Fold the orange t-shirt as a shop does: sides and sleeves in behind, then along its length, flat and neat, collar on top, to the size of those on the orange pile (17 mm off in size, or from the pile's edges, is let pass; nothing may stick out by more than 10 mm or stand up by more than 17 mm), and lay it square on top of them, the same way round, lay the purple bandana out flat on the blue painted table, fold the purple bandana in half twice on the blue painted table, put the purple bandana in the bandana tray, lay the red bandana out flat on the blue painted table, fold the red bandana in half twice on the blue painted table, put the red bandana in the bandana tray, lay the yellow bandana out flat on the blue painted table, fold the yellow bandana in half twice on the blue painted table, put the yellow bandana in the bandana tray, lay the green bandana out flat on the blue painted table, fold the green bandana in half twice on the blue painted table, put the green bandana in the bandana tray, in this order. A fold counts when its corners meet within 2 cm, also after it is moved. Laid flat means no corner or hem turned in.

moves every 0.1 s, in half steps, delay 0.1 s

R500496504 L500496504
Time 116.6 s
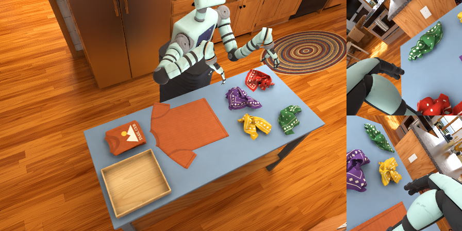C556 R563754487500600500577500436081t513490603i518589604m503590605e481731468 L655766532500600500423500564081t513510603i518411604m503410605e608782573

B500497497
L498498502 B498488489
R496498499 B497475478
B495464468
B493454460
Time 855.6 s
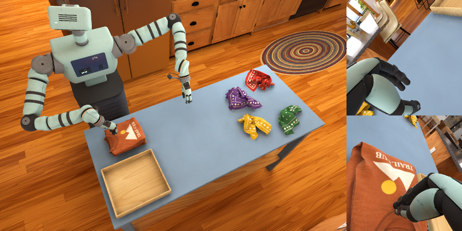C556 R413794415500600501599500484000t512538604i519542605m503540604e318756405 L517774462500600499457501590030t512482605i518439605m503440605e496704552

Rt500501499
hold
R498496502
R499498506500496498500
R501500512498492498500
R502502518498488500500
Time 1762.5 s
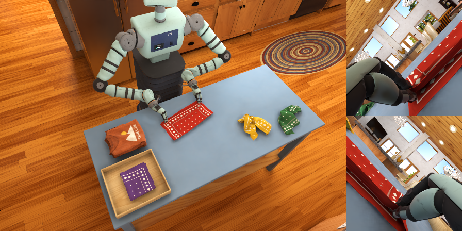C556 R488814450538581455552441438000t512532606i518540605m503539606e388770483 L544814490529581449460559570000t514467605i518457606m505460606e587774560

hold
hold
hold
R498498502 L501496506
R499498506 L499496508
R501496508 L497498510e501498496
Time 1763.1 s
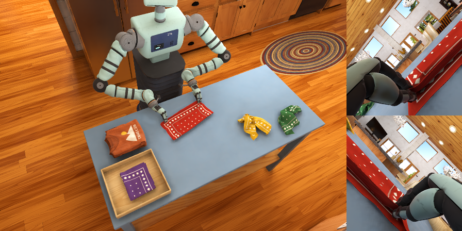C556 R488814450538581455552441438000t512532606i518540605m503539606e388770484 L543814490529581448460559570000t514466605i518457606m505460606e587774560

R501496510 L497498510e502498498
R501496510 L499498508
R501496508 L499498508
hold
Rt503525490 Lt501477490i498515493
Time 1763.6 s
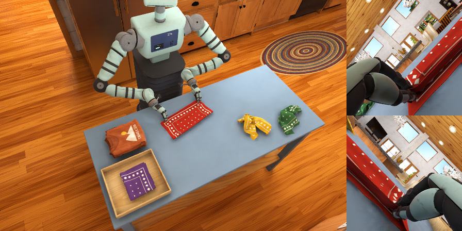C556 R488814452538581455552441438000t512532606i518540605m503539606e388771484 L543814492529581448460559570000t514466605i518458606m505460606e587775561

Rt502518493i499492496m500497497 L500496502t500484493i498509496m499504497
R502494500t501505497i499503500m500507500 L500494500t499497497i499499499m499494499
R502492500t501496498i500511500m500512499 L500492500t499506499i500490501m499491499
R502492500t501503499i499504501m500502499 L500492500t500499499i501499499m499495500
R500492502t501498500i499505500m500504499 L500492502t500505500i501495499m499492500
R499494504t500493500i499507500m500506500 L499494504t500509500i500492499m500490500
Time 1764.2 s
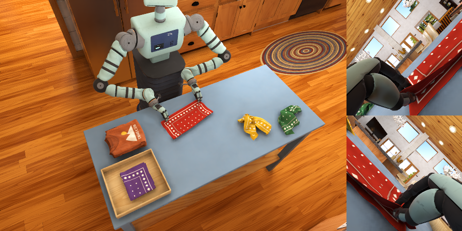C556 R489813451538581455552441438003t513531604i518547605m503548605e388771484 L543813492529581448460559570003t513469604i517452606m504454605e587775560

R497494506t500490500i499509499m500510500 L495494507m500490500
R495494509t500498500i500501500m500501500 L493494507t500503501i500497501m500498501
R493494509t500496500i500503500m500503500 L495496507t500505500i500496500m500496500
R493494509t500493500i500507500m500507500 L495496509t500506500i500494500m500495500
R495496511i500508500 L493494509i500494500m500494500
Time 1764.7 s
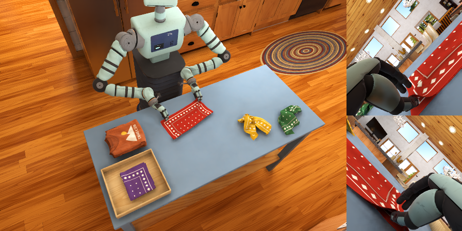C556 R488812453538581455552441438013t513526605i518552605m503552605e387771484 L542813493529581448460559570017t513476605i518446605m503446605e587775561

R493496511t500499500i500501500m500501500 L493494509t500501500i500499500m500499500
R493494511t500497500i500503500m500503500 L491494511t500505500i500496500m500496500
R493494511t500495500i500505500m500505500 L492494513i500496500m500496500
R493494511i500506500 L493496511
R495496509 L495496507
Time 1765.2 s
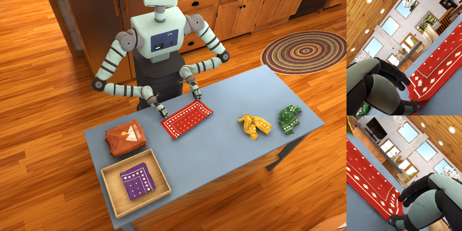C556 R486812455538581455552441438028t513519605i517560605m503560605e385771486 L540812495529581448460559570032t513483604i518438605m503439605e586777563

L497498504
hold
R498496502
hold
Rt500498500i500502500m500502500 L500496502t500503500i500497500m500497500
R500496502500498502500t500492500i500508500m500507500 L500494502502502500500t500508500i500492500m500492500
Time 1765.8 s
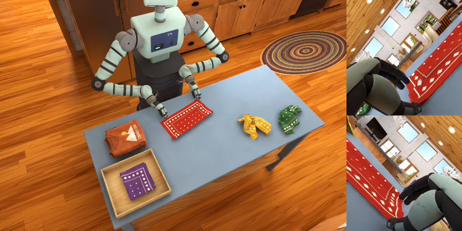C556 R485812456538581455552441438036t513515605i517564605m503564605e384770486 L539812496529581448460559570036t513485604i518437605m503437605e586778563

R502492502502496502500t500487500i500513500m500513500e501486488 L502492498502504500500t500514500i500487500m500487500
R502488502502492502500t500483500i500517500m500517500e498478484 L503490496502508500500t500517500i500483500m500483500e514476484
R500486502502488504500t501484500i500517500m500518500e496472482 L505486493504510501500t501516500i500483499m500482500e520466481
R500482502503486506500t500486499i500510500m500513500 L507482489508512501500t500513499i500488499m500487500
R502478502503482508500i500506499 L506478487508516501500
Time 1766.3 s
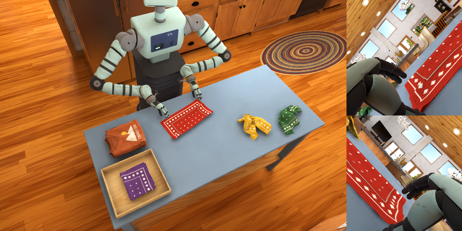C556 R486810456539582458557443441071t513498605i518582606m503581606e384766483 L540810495526582449464557573071t512502605i518418605m503419606e589773561

R502478502505478507500i500503500 L508476487508518503500
R504476501505478509500 L510474485510520503500i500499500
R504474503505476509500 L510474481510522501500
R504474503507474509500 L510474481510524503500e526416485
R504474501507472511500 L510474481512524502500
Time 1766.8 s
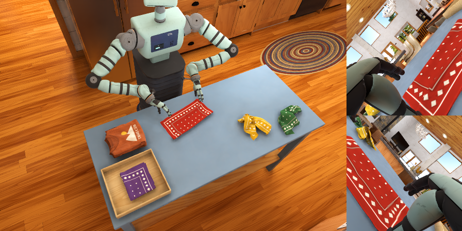C556 R486805457539587469572450451081t513490603i518587605m503588605e383753477 L542804490516587453477550584081t512509604i518411604m503412605e596757556

R504474501505472511500 L511474478512524502500
R506476503505472511500 L511476478512526502500
R506478503507474511500 L509478479512526502500
R506480503507474509500 L510480481512524502500
R506482503505474509500 L510482481512522502500
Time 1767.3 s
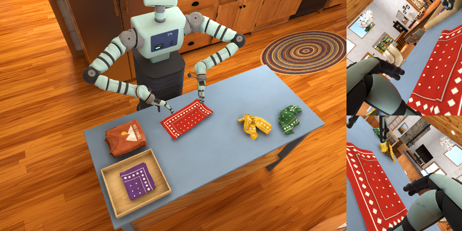C556 R488799457536592485587461470081t513490603i518586605m503588605e385736471 L544799484504592461498539592081t512509604i518411604m503412605e602736555

R506486503505476509500 L508486481510522503500
R506490503505478509500 L506492483510520503500e497456490
R509496505503478510500 L504494483508520501500
R511498505499478508500 L501496480508520497500
R515500506497476508500 L499500478508520497500
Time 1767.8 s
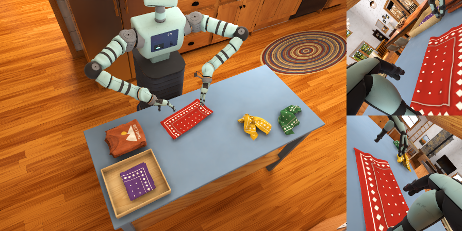C556 R490797458530595496595470489081t513490603i518586605m503588605e394722466 L546797479496595470517530594081t512509604i518411604m503412605e602724554

R517504510497476510500 L495504476508520497500
R522506511497476510500 L491506473507522495500
R524506513497474508500 L488506471509522495500
R526506513497474508500 L486506469509522495500
R526508513497474510500 L484506468507522495500
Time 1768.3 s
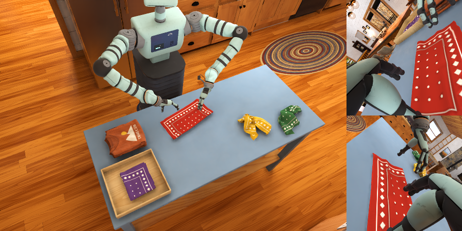C556 R494798460523597500597477510081t513490603i518586605m503588605e409713462 L545798472495597478535523591081t512509604i518411604m503412605e596717545

R528510515497474510500 L482510470507522495500
R530510514497476510500 L482510470507522495500
R530510514497476510500 L482510468507522495500
R530510516497476508500 L480510468507520495500
R528510517497478508500 L478510470507518495500
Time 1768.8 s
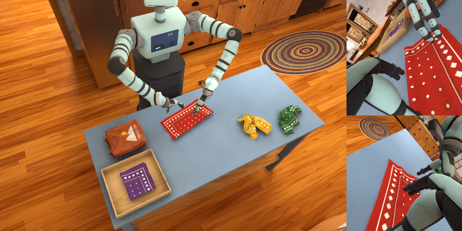C556 R503802463512599502592488536081t513490603i518586605m503588605e428707460 L540802462495599488556513582081t512509604i518411604m503412605e584711531

R528510515497478508500 L480510470507518495500
R526510513499480506500 L480508472505518495500
R526508513499482506500 L481508476506516497500
R524508513497484506500 L483508478506514497500
R520508512497484504500 L485508480504512498500
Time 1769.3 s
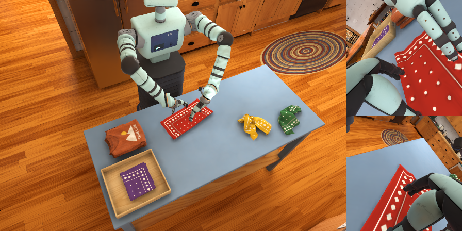C556 R510806467505600502584495555081t513490603i518586605m503588605e444708462 L534806454497600496570505571081t512509604i518411604m503412605e569711520

R515506510499488504500 L486506486504510498500
R513504508499490504500 L489504489502508498500
R509502507 L491500493502506498500
R505500505500496500500 L496500497
R502498504 L498498498500502500500
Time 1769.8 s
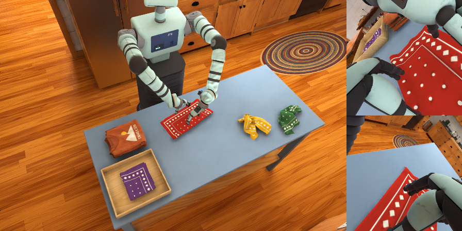C556 R514808469501600501577499563081t513490603i518586605m503588605e452709464 L531808450499600500576501564081t512509604i518411604m503412605e560714516

hold
hold
R498500502 L499500504
R498502502 L499502504
R498504502 L499504504
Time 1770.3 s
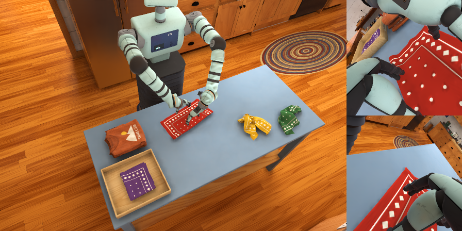C556 R515808469501600501577499564081t513490603i518586605m503588605e453709464 L531808449499600500577501564081t512509604i518411604m503412605e560715515

R498508502 L499508504
R499512504 L499512504
R499512504 L499512504
R498514502 L498512502
R498514502 L499514504498498500500
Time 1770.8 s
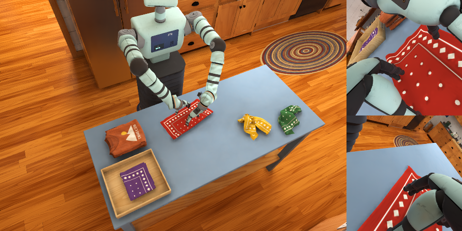C556 R515812469501600501577499564081t513490603i518586605m503588605e453712464 L531812450499600500577501564081t512509604i518411604m503412605e560718515

R498512502 L499512504
R499510504 L499508504
R499506504 L499506504
R500502502 L499504504
R500500502
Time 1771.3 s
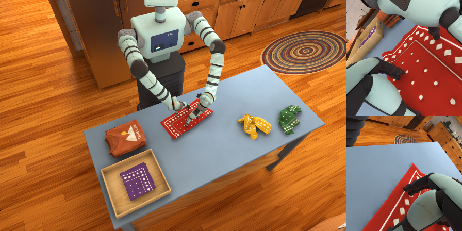C556 R514816469501600501577499564081t513490603i518586605m503588605e453715464 L531815450499600499576501564081t512509604i518411604m503412605e561721515

hold
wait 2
R498498502 L500498502
R498500502 L500502502
R500502502 L500502502
R500504502 L500502502
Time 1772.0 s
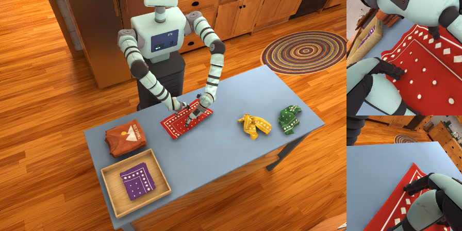C556 R514816469501600501577499564081t513490603i518586605m503588605e453716463 L531816450499600499576501564081t512509604i518411604m503412605e560722515

R498504502 L500504502
hold
Ri500503499m501500500
Lt501500500
Rt501501500m501501500
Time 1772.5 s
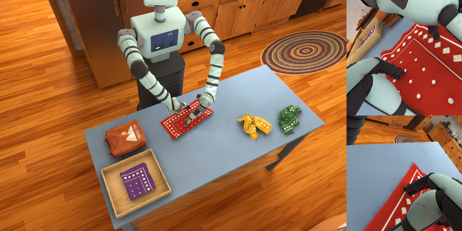C556 R514817469501600501577498564081t512490603i517586605m503588605e453717463 L531817450499600499576502564081t512510604i518411604m503412605e561723515

R500504502498500502500 Lm500499500
hold
Ri500499500
Rt500503501i500497501m500498501 Lt500498501i500502501m500502501
R498502502t500504501i500498501 Lt500497501
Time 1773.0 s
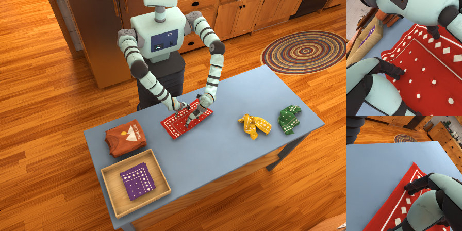C556 R515817469501600501577499564081t513490603i518589604m504589605e454717463 L531817450499600499576502564081t513510603i518411604m503411605e561723515

Rt500505502i500498501m500496501 Lt500496501m500504500
Rt500508502m500498500 Li500503501m500503500
R498504502t500511502i500496501m500497500 Lt500489503i500508502m500505501
Rt500515502i500493502m500495501 Lt500480504i500514503m500509501
Rt500518502i500491502m500494501 Lt500479503i499514502m500509501
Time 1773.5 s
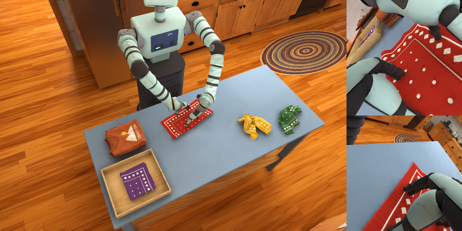C556 R515816469501600500577499564080t513494604i517586605m504587605e454716464 L531817450499600499576502564081t513508604i518415606m504413605e560722515

R498504500t501520501i500489502m500494501 L500502504t501482502i500511501m500507500
R498504500t501518500m500495500 Lt501485501i500508500m500504500
Rt501515499i500491501m500496500 L498504500t501488500i500506499m500503500
R498504500t501512498i500492500m500496499 L498504500t501489499m500503500
Rt501511498i500491499m500495499 L498502500i500504499m500503500
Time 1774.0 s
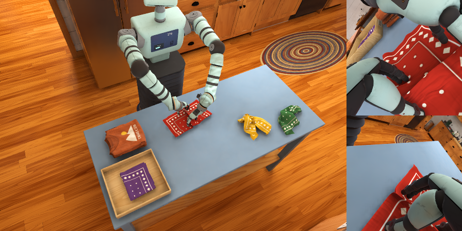C556 R514816470500600500577500564053t512512606i517577607m504579606e454716464 L531816450500600499576501564053t512492607i518430607m504423606e560722515

Rt501509498i500491499m500492499 Lt501491498i500503499m500504499
R498502500t500501500i500493499m500495500 L498502502t501488497i500507498m500508499
Rt500489500i500500499m500499500 Lt501494498i500504499
Rt499481501i500505499m500504501 L498500502t501491497i500509498m500513499
Rt499481500i501506499m500504500 Lt500498499i500505499m500509500
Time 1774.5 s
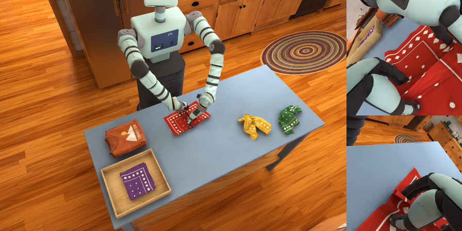C556 R515816470501600501577499564038t513520604i517570606m504572605e454716464 L531816450500600499576501564033t513480604i517438605m504431605e560722515

Rt500483499i501506499 L498500502t500501500i500503500
Rt500487499
Rt500491499i500501500m500501500 L500500502
L500502502m500501500
R500502502t500498500
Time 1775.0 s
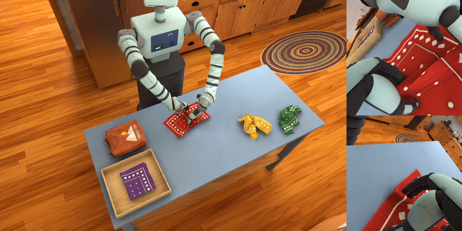C556 R514816469501600500577499564065t513498604i518577605m504576605e454716464 L530816450499600499576501564025t513478603i517442605m504439605e560722515

Rt500504500i500497500m500499500 Lt500503501
Rt500507501 Lt500506501i500496501m500497501
R498504500t501515501i500492500m500496500 Lt500512501i500489501m500491501
Rt501521500i499487500m500493500 Lt500516501i500485501m500487501
Rt501521500i499487500m500493500 Lt500516500i500485500m500487500
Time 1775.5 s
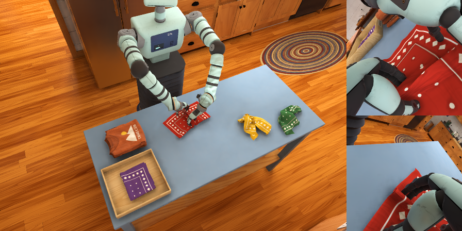C556 R514816469501600500577499564059t512502604i518573605m504574605e454716464 L530816450499600499576501564034t513483604i517437606m504436605e560722515

R500504502t501515499m500494500 Lt500514500i501488499m500490499
Ri500494499m500494500 Lt500511499i501492498m500493499
R500502500t500504500i501495500m500494500 Lt500509500i500498500
Rt500501500i501496500 Lt500501500i500504500m500501500
Rt500498500i500501500m500500501 Lt500492501i500506501
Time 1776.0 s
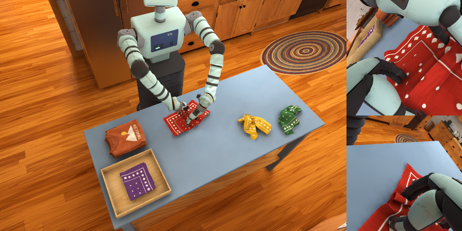C556 R514816469500600500577500564032t513518604i518561605m504564605e454716464 L530817450500600499576501564063t513499604i518423605m504423605e560722515

Rt499493500i500507500m500506500 Lt501483499i500510500m500505500
Rt499489500i500510500m500509500 Lt501476498i499512500m500507500
Rt499489500i500510500m500509500 Lt501478498i499511500
Rt500490500i500509500m500507500 Li500509499m500507500
Rt500492500i500507500 Lt500494499m500507500
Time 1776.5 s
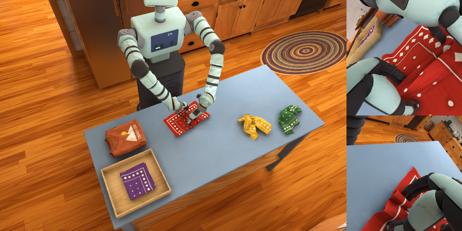C556 R514816469500600500577499564048t512510604i518570605m504571605e454716464 L530816450499600499576501564032t513478603i517436605m504431605e560722515

Rm500504501 Lt500500501m500506500
R500502502t500500501i500499501m500499501 Lt500502501
Rt501508500i500495500 Lt500506501i500499500m500500501
Rt501516499i500490500m500496500 Lt499512502i500493501m500496501
Rt501523497i500486499m500494499 Lt499516501i500490501m500494500
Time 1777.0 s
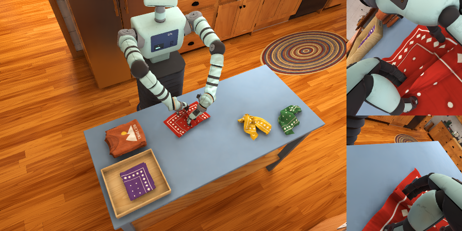C556 R514816469501600500577499564052t513507604i518572605m504572605e454716464 L530817450499600499576501564025t513476603i518440604m504436605e560722515

R498504502i500488499m500494499 Lt499515501m500493500
Rt501510499m500495500 Lt500515500
Rt500502500m500496500 Lt500512500i500497500
Rt500498501i500498500 Lt501510500m500500501
Rt500497501 Lt500502500i500501500m500503500
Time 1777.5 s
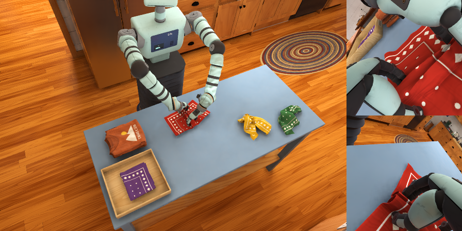C556 R515816470501600501577499564024t513526602i518561604m504564604e454716464 L530816450499600499576501564049t512492604i518431605m504430605e560722515

Rt500495502i500501501m500500501 Lt501493500i500503500m500501500
Rt499490502i500504501m500502501 Lt501485500i500507500m500503500
Rt499487502i500507501m500504501 Lt501479498i500510499m500504500
Rt500487501 Lt501480497i500510498m500505499
Rt500488500i500507500m500504500 Lt501488498i500507499m500504499
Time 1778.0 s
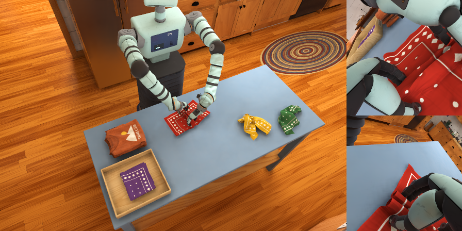C556 R514816470501600500577499564033t513519604i518564605m504566605e454716464 L531816450499600499576501564033t513481604i518438605m504433605e560722515

Rt500489500i500505500 Lt500496500i500503500m500504500
Rt500490500i500504500 Lt500502502i500500501
Rt500494500i500502500m499500500 L500502502t499503502
R498502500t500499500i500501500m500501500 Lt499505501i500498500m500500501
Rt501509500i500496500m500498500 Lt499510501i500494500m500498500
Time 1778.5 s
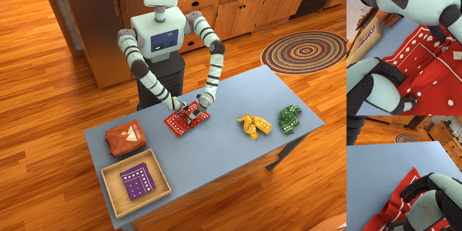C556 R514816470500600500577499564047t512508604i518568605m503568605e454716464 L530817450499600499576501564021t514474603i518442605m504437605e560722515

Rt501516499i500491500m500496500 Lt499514501i500492500m500497500
R500504502t502523497i500487499m500493499 L500502502t499514501i500493501
R500504502t501518497 Lt500513501m500497501
Rt501509498m500495499 L502500504t500512501
R498502500t500501500m500496500
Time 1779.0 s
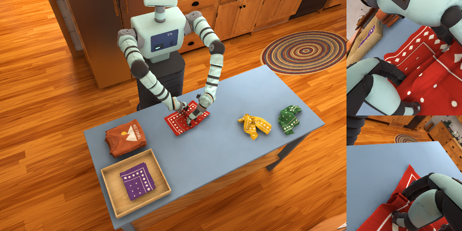C556 R514816470501600501577499564019t514528602i518559604m503562604e454716464 L530816450499600499576501564038t512485604i518435605m504434605e560722515

Rt500497501i500498500m500498500 L500502502t500507500
Rt499496502i500499501m500499501 Lt500505500
Lm499500500
Rt500496501 Lt500502500
Rt500498500m500499500 Lt501496500i500502500m500501500
Lt501491499i500505499m500503499
Rt500499501m500499500 Lt501486499i500508499m500504499
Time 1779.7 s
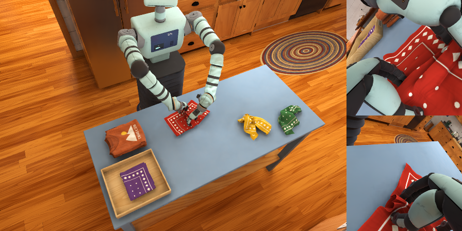C556 R514816470501600501577499564021t513525604i518557605m503559605e454716464 L530816450499600499576501564044t512491604i518435605m503434605e560722515

R498504500t500498501 Lt501486499i500507499m500504499
Lt500492500m500503500
Lm500503500
Lt500500501
hold
Rt500496500i500502500m500501500 L498500502t500502500i500499500
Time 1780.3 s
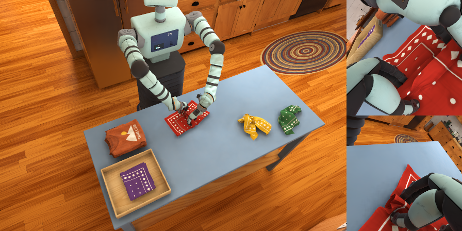C556 R515816470501600500577499564021t513524604i518557605m503558605e454716464 L531816450499600499576501564026t513480604i518442604m503440604e560722515

Rt500493500i500505500m500504500 Lt500504500i500496501m500498501
R498502500t500491500i500507500m500505500 Lt500505500i500494501m500496501
Rt500491501 Lt500505501
Rt500492501i500506501m500503501 Lt500506500i500496500
Rt500493501i500505501 L500502502t500505501m500498500
Rt500493500m500501500 Lt500505500
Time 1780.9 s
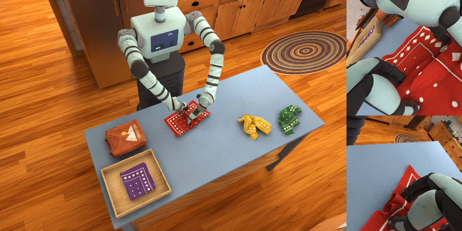C556 R514816469501600500577499564033t513518604i518562605m503563605e454716464 L530816450499600499576501564034t512483604i518437605m503437605e560722515

Rt500499500i500501500m500499500 Lt500501501i500502500m500501500
Rt500501500i500499500 Lt501496500i500503500m500502500
Rt500508499i500496499m500498499 L502504502t501489498i500507499m500504499
Rt501514498i500492499m500496499 Lt501483496i500510498m500506499
Rt501519496i500488497m500494498 Lt501483496i500510498m500506499
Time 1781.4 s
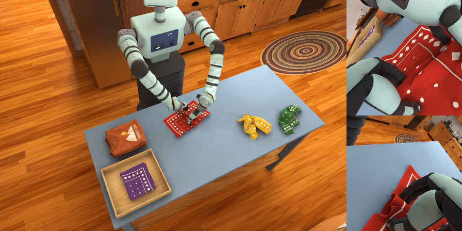C556 R514816469501600500577499564037t513514604i517564605m503563605e454716464 L530816450499600499576501564033t513483604i518438605m503437605e560722515

Rt502517496i500489498m500494499 L498502502t501487497i500508498m500505499
R498502500t501513497i500491498m500494499 Lt501492498i500506499m500505499
Ri500494499m500495500 Lt500496500m500504500
Rt500504500 L500500504t500500501i500501501m500502501
R500502502t500500501i500498501 L500502504t499504502i500499501
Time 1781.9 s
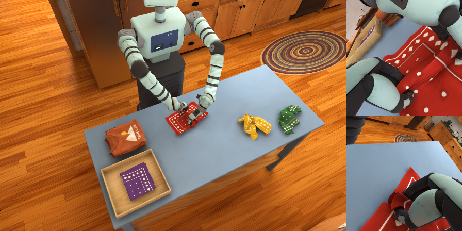C556 R514817469501600500577499564008t514533601i518552603m503555603e454716464 L530817450499600499576501564005t514465600i518449603m503445603e560722515

Rt500497502i500500501 Lt499505502
Rt500496502m500500501 Lt499505502i500498501
Rt500496502i500501501 L500504502t499505502i500497501m500500501
R498504502t500496501i500502501 L500506502
Rt500496501 Lt499505501i500497501
R498504500t500495501i500503501m500501501 Lt499506501i500497501m500499501
